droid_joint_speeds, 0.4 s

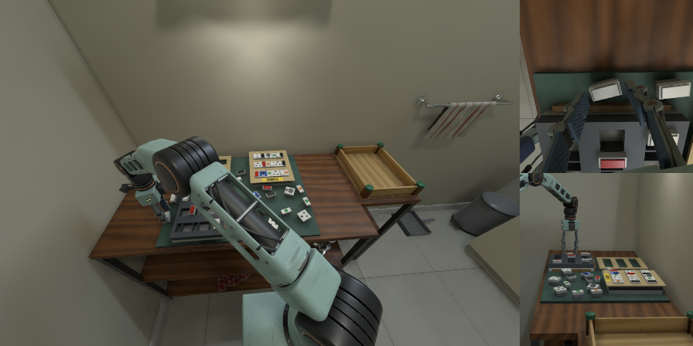R joints -47 61 8 60 -8 60 -50, 442 503 67, 0 0 -100, 97 25 0, 57. Torso joints 420. Base. Camera 2 129 710, 71 -5 -70, -8 -100 0

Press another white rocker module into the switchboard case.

[0.00, 0.02, 0.00, 0.00, 0.00, -0.02, 0.00, 0.76, 0.000, 0.000, 0.000, 0.000]
